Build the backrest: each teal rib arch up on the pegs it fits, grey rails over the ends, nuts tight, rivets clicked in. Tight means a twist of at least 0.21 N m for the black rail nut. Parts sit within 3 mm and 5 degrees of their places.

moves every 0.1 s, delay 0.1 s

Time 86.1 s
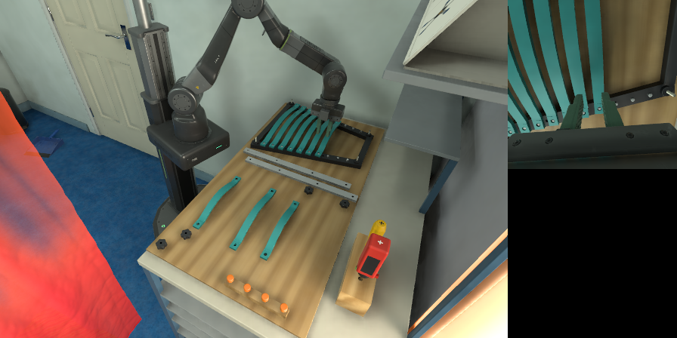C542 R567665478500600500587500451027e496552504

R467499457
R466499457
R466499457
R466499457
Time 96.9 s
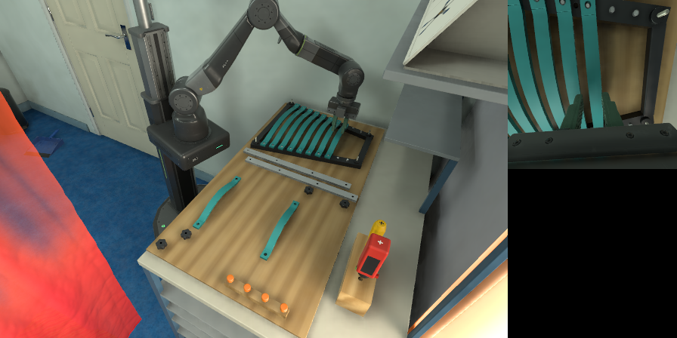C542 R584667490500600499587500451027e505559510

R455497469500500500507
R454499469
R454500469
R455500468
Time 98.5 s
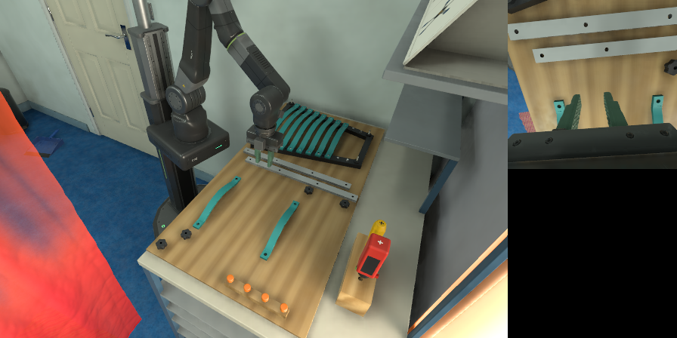C542 R507666436501600500587499451034e467541488

R455499469500500501500
R455499469
R457500469
R460500472
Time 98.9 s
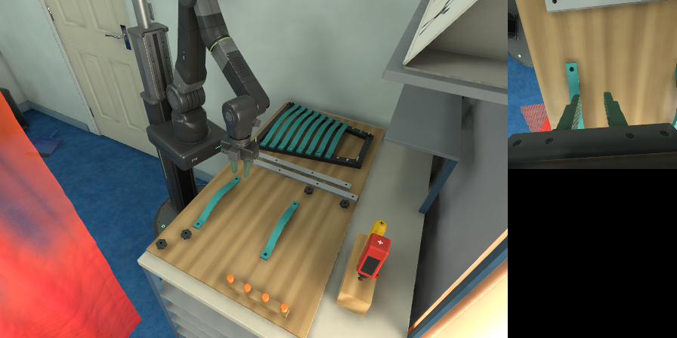C542 R488666423500600500587500451034e460542481

R466500476
R475499483
R485499490
R494499496
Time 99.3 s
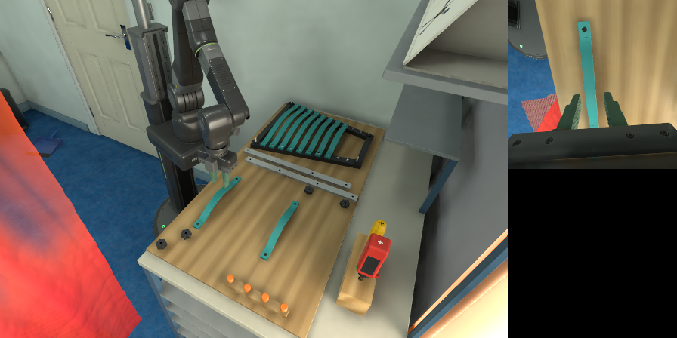C542 R475666413500600500587500451034e457542477

hold
hold
hold
hold
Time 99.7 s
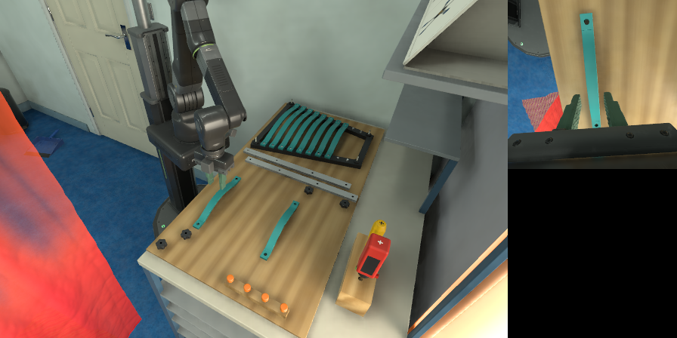C542 R474666413500600500587500451034e457542477

hold
R500500502
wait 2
R500499501
hold
R500505501
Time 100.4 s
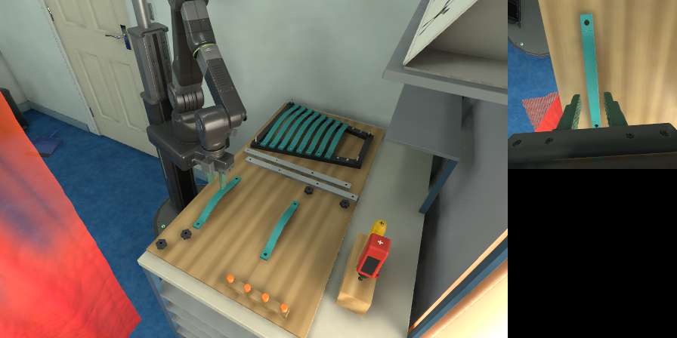C542 R474666413500600500587500451034e457542477

R500516501
R500524501
R500526501
R500523500
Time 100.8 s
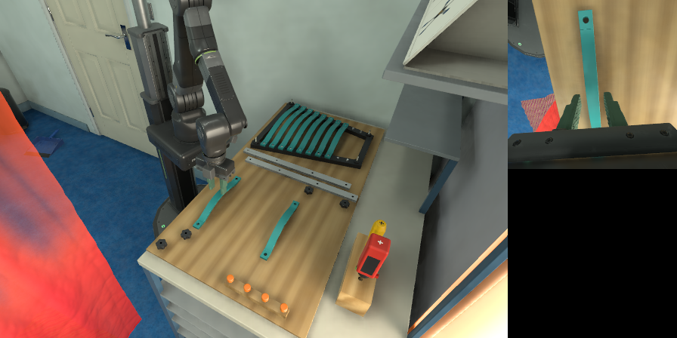C542 R474675413500600500587500451034e460545471

R499518501
R499512501
R500505501
R500501501
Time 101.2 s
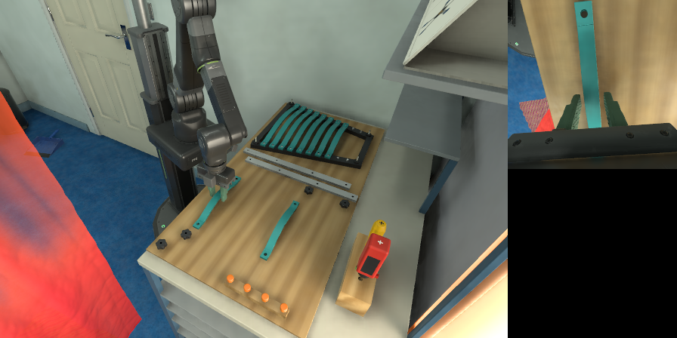C542 R474680413500600500587500451034e462548467

hold
R499499501500500500466
hold
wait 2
R500500501
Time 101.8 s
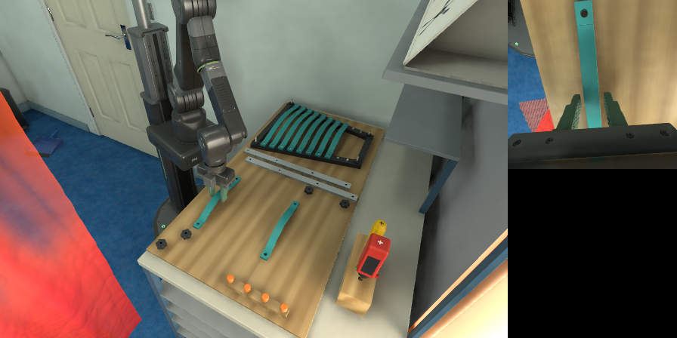C542 R474680413500600500587500451022e462548467

hold
hold
hold
R500485501
R501470502
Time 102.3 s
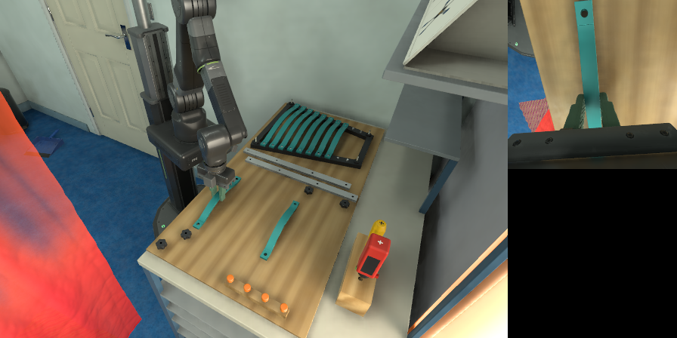C542 R474679413500600500587500451021e461547469

R507458506
R516457511
R530470520
R542488528
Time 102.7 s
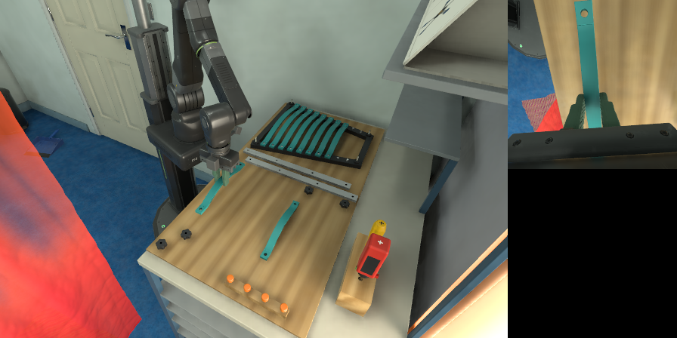C542 R481663417500600500587500451021e458541481

R548497531
R548499531
R548500531
R548501532
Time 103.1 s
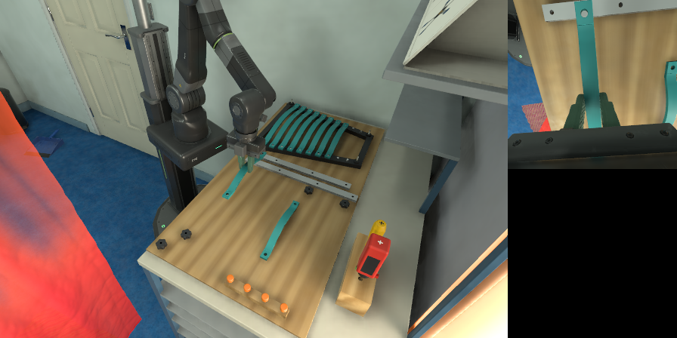C542 R502662430499600500587501451021e465541488

R548500532
R548500531
R547500531
R548500531
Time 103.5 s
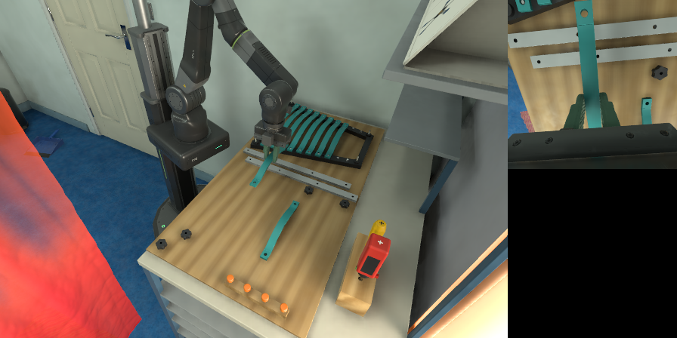C542 R523662443499600500587501451021e473543492

R548500531
R548500531
R547500531
R547500531
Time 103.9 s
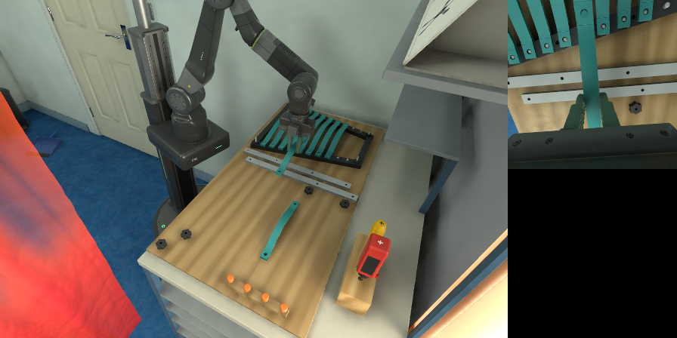C542 R544662456499600500587501451021e483546497

R547499530
R547499530
R547500531
R547500531
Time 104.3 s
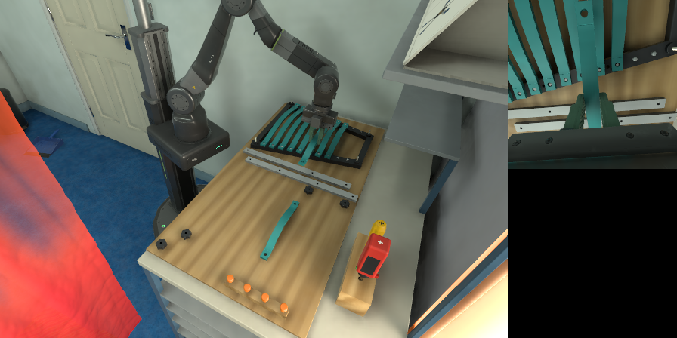C542 R565662469499600500587501451021e495552501

R547499530
R546499530
R546499530
R544501529
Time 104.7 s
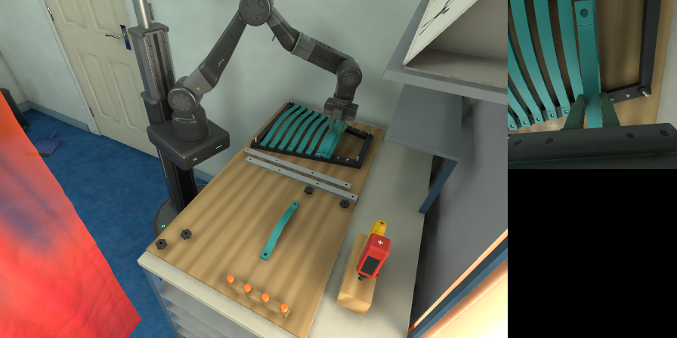C542 R586662482499600500587501451021e507561507

R537511525
R527521518
R514524509
R503520503
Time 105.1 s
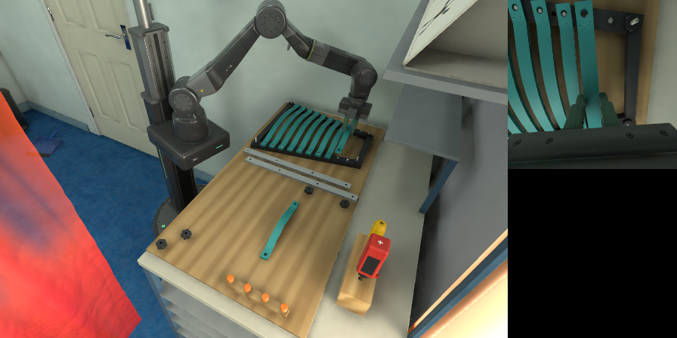C542 R598670490499600500587501451021e517571510

R498510500
hold
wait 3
R498499499
hold
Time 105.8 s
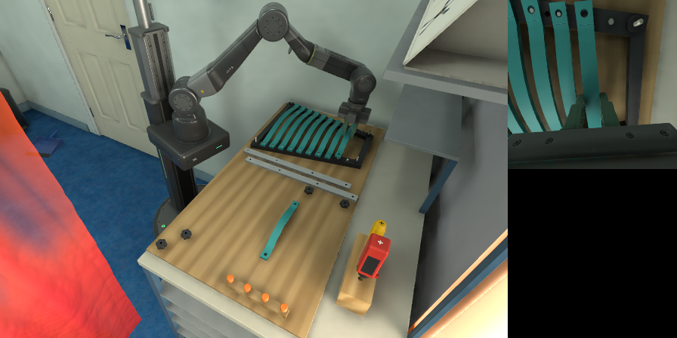C542 R598673490500600500587500451021e518572510

hold
R498499500
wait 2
R499499500
R499501500
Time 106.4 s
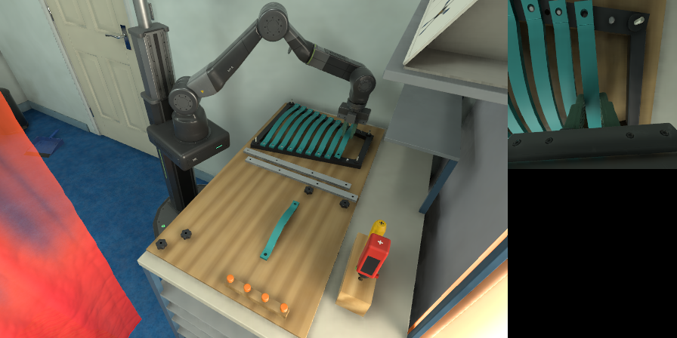C542 R598673490500600500587500451021e518572510

R499503500
R498504500
R498504500
R499504500
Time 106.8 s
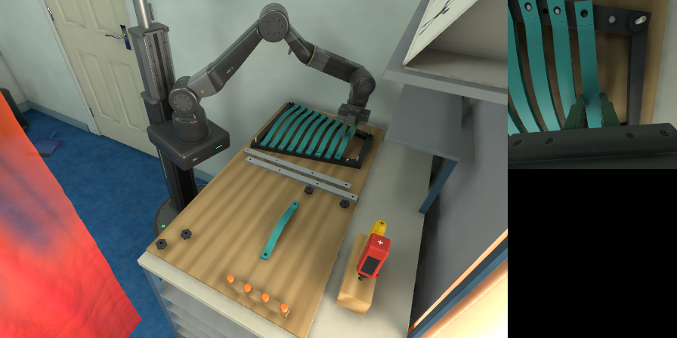C542 R598675489500600500587500451021e518572510

R499504500
hold
hold
hold
R498499500500500499514
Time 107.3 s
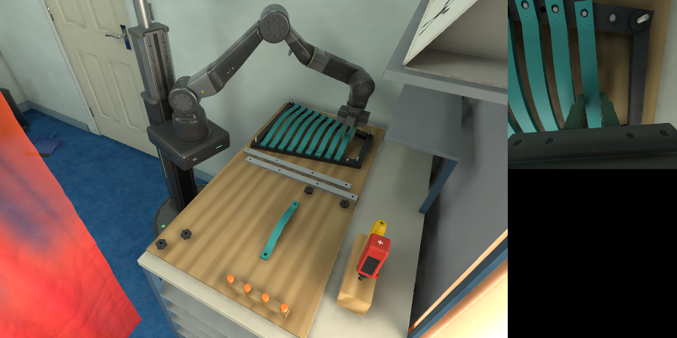C542 R598676489500600500587500451021e519573510

R498499500500500499506
hold
hold
hold
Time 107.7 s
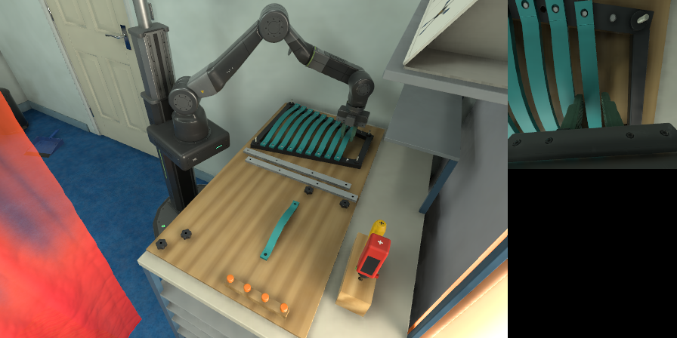C542 R598676489500600500587500451029e519572510

hold
R499493500
R499481500
R494473492500500500500
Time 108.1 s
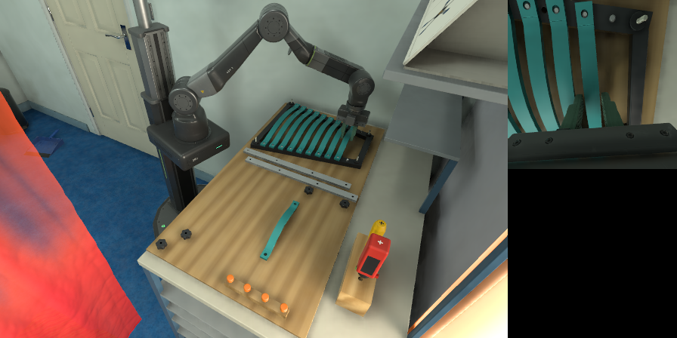C542 R598673489500600500587500451027e518571510

R483476478500500501500
R474484465
R470492458
R469497456500500500507
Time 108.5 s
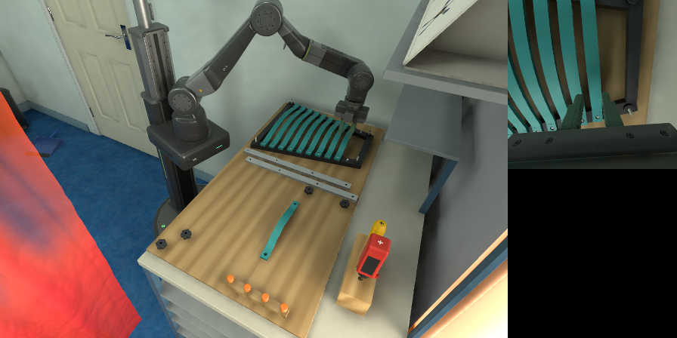C542 R589666476500600500587500451027e511565504

R469499456
R468499456
R468499456
R468499456
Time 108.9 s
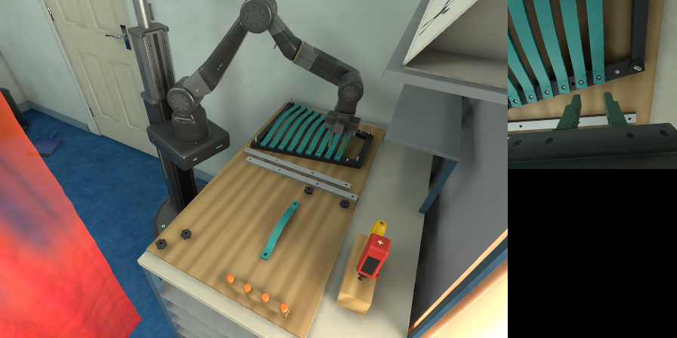C542 R575666458500600500587500451034e504560495

R469499456
R468499456
R468499456
R468499456
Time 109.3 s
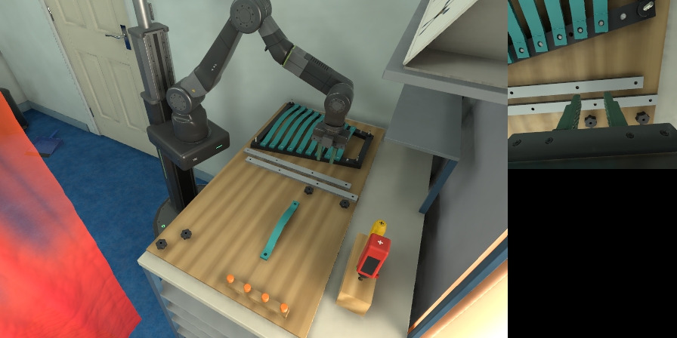C542 R562666439500600500587500451034e498558486

R469499456
R469499456
R469499456
R468499456
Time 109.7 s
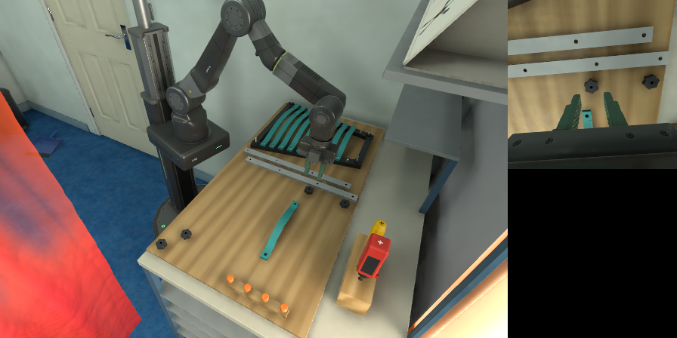C542 R549666420500600501587500451034e493559476

R468499456
R469500456
R469500456
R470500458
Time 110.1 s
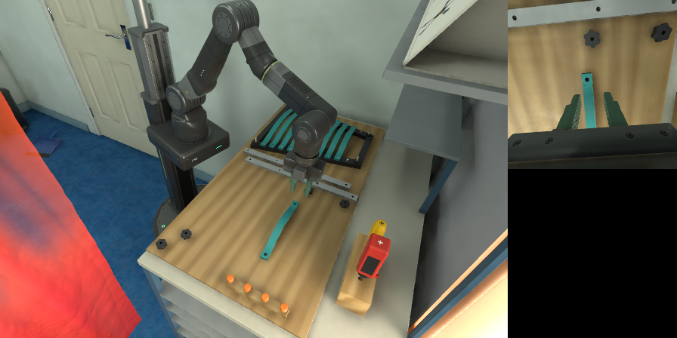C542 R535666401500600501587501451034e488561466

R472499461
R477499468
R483499477
R489499486
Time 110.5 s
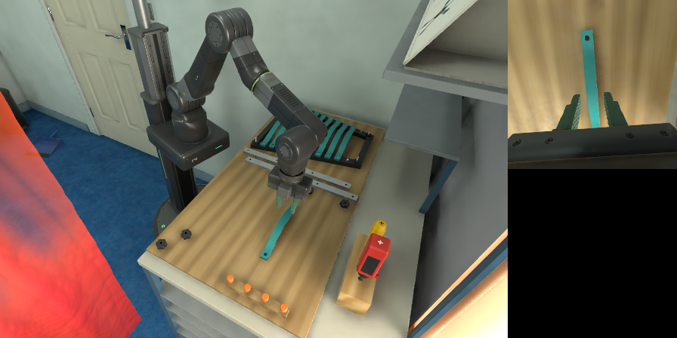C542 R525666386500600501587500451034e485564458

hold
hold
hold
hold
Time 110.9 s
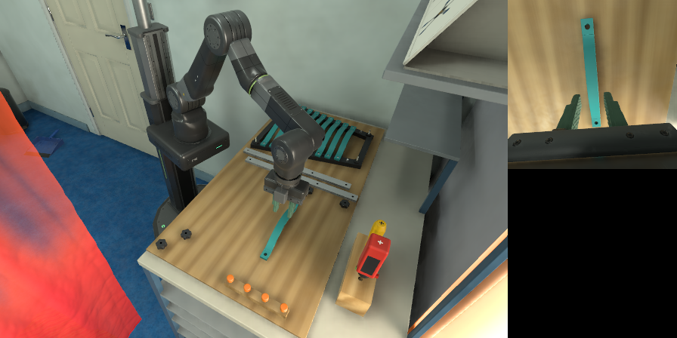C542 R524666385500600500587500451034e484564457

hold
R500499502
hold
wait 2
R500511501
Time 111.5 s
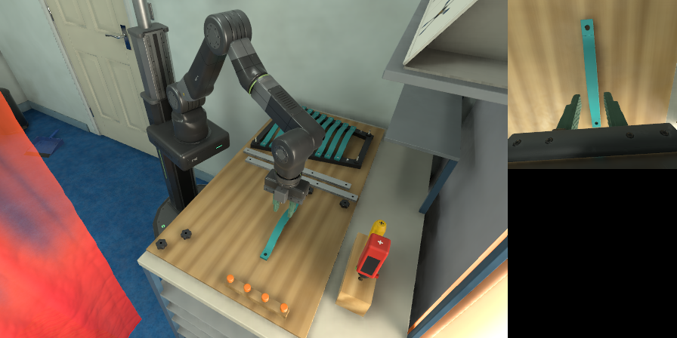C542 R524666385500600500587500451034e484564457

R500523501
R500528501
R499525501
R499520501
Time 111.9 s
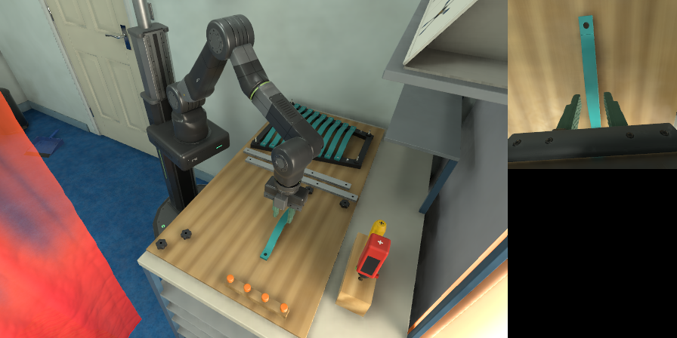C542 R525675385499600500587501451034e487568454

R499514500
R499508501
hold
R500499501
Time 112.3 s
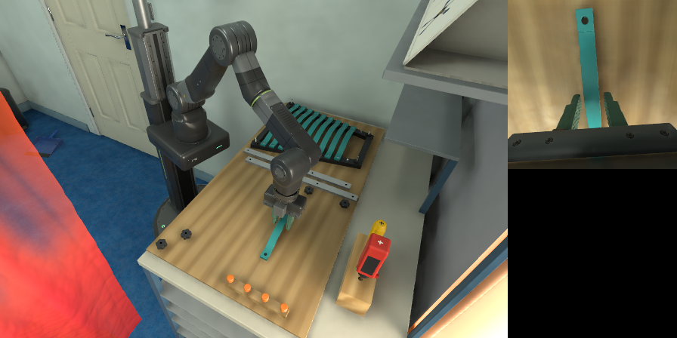C542 R524681385500600500587501451034e488570453

R500498500500500499466
hold
hold
hold
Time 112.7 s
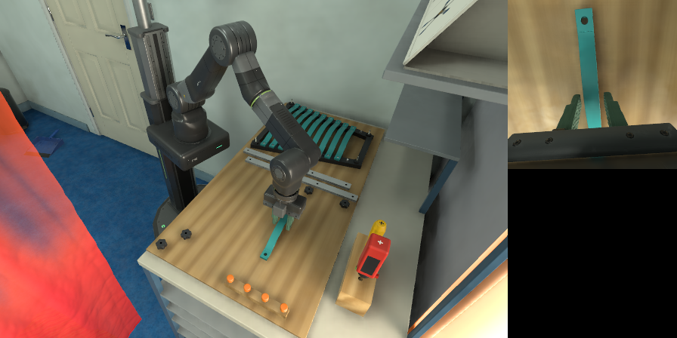C542 R524680385500600500587500451022e488570453

hold
hold
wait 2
R499486501
R500471502
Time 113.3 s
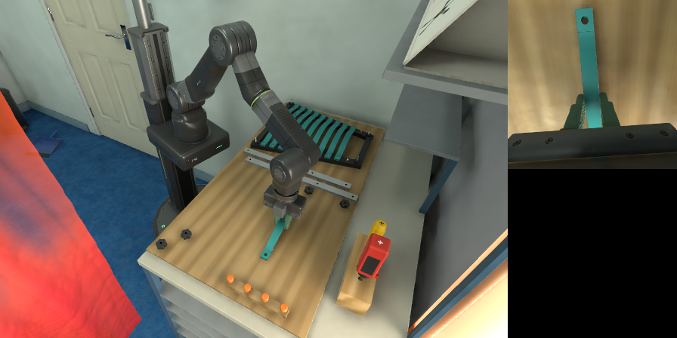C542 R524679385500600500587500451021e487569453

R505458507
R511456515
R521469527
R530487538
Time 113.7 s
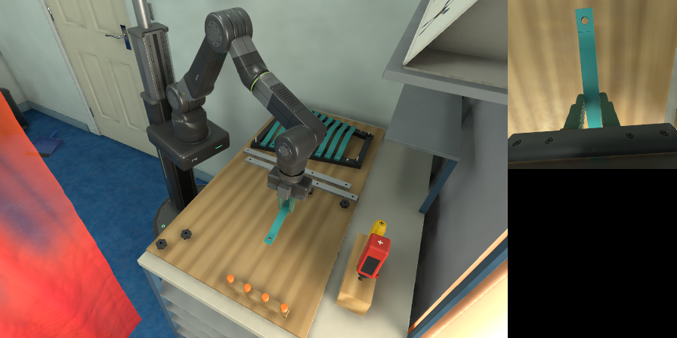C542 R529663391501600500587500451021e485562461

R534497544
R534498545
R533499544
R533500544
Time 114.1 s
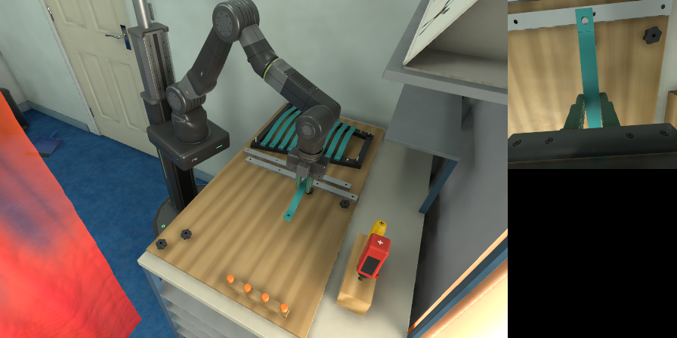C542 R544662410500600500587500451021e491559472

R534499544
R534499544
R534499543
R533499543
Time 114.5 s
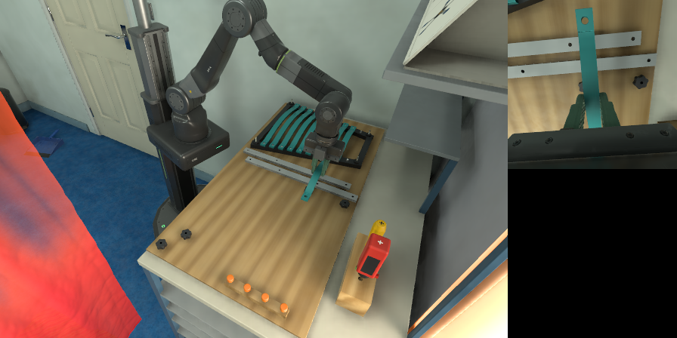C542 R560662428500600500587500451021e497559481

R533499544
R533499544
R533499543
R533499543
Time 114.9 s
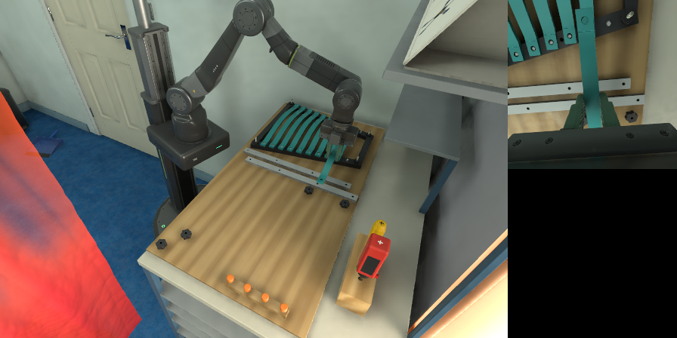C542 R575662447500600500587500451021e504561490

R533499543
R533499544
R533499544
R533499543
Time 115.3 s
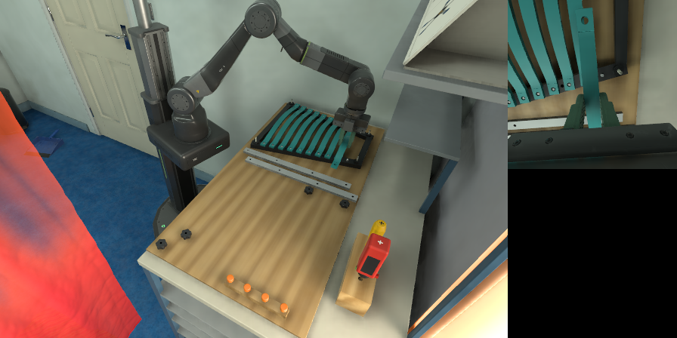C542 R590662465500600500587500451021e511566499

R533499543
R532501542
R526511534
R518522524
